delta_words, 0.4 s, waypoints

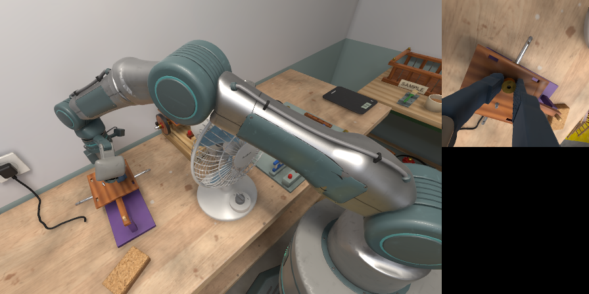R -352 555 439, 10 99 -8, 72 -12 -69, 23. Base. Camera 658, -3 70 71, 100 4 0

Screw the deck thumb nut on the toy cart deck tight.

R left 10 near 4 cw 55 close 5 B500500500
